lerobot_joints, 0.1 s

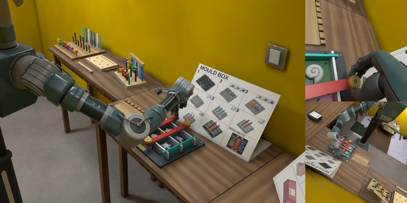R joints 33 51 -21 77 76 -69 -37, 590 -360 74, -1 0 -100, 80 60 0, 18, tips 9 30 123, 26 61 125, 6 65 125, -10 43 56, -22 42 51. Torso joints 704. Base. Camera -449 -974 833, 70 50 -50, 59 -81 2
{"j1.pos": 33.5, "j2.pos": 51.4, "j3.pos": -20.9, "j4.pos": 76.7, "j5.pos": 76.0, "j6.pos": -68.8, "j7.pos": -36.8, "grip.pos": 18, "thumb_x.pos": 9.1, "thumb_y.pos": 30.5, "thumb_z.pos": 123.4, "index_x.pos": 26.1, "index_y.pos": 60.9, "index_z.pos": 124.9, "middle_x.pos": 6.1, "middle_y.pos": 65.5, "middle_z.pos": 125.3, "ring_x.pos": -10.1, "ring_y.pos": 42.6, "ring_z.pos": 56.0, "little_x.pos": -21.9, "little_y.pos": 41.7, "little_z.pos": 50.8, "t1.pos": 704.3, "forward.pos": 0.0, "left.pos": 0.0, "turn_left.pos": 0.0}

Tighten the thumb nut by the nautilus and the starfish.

{"j1.pos": 30.3, "j2.pos": 52.7, "j3.pos": -20.3, "j4.pos": 82.1, "j5.pos": 68.7, "j6.pos": -64.3, "j7.pos": -21.3, "grip.pos": 3, "thumb_x.pos": 24.2, "thumb_y.pos": 66.9, "thumb_z.pos": 105.5, "index_x.pos": 20.8, "index_y.pos": 44.6, "index_z.pos": 118.4, "middle_x.pos": 5.2, "middle_y.pos": 45.8, "middle_z.pos": 115.8, "ring_x.pos": -10.2, "ring_y.pos": 42.8, "ring_z.pos": 55.8, "little_x.pos": -21.5, "little_y.pos": 41.7, "little_z.pos": 50.8, "t1.pos": 704.3, "forward.pos": 0.2, "left.pos": 0.1, "turn_left.pos": 0.0}
